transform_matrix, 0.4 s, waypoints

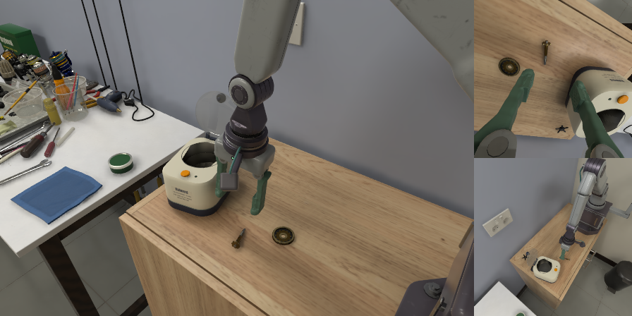R 400 0 89, 12 0 -99, 98 14 12, 57. Camera 115 339 511, 51 -61 -61, -78 -63 -3
matrix: -0.137 0.983 0.125 0.400 0.990 0.138 0.000 0.000 -0.017 0.123 -0.992 0.089; gripper: 0.057

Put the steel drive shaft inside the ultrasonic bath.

matrix: -0.288 0.958 0.008 0.390 0.958 0.288 -0.004 0.023 -0.006 0.007 -1.000 0.075
